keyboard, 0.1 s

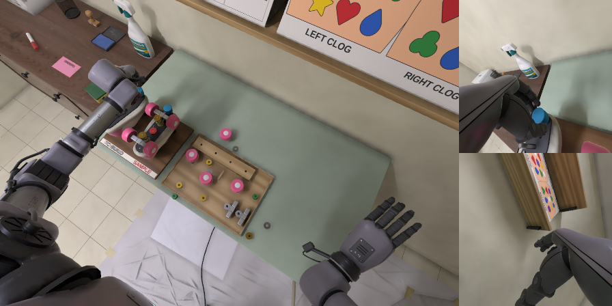R 368 570 44, 82 44 36, 18 -80 57, 96, tips 15 -12 123, 26 105 124, 5 106 125, -16 106 122, -40 102 103. L -344 702 529, 2 100 0, 21 0 -98, 33, tips 15 -22 124, 23 -71 126, 5 -68 125, -12 -43 56, -28 -39 52. Base. Head 33 69. Camera 869, 0 93 36, 100 0 0

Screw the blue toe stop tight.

L> q11 z2 middle 0 -1 0 ring 0 0 1 little 0 0 2
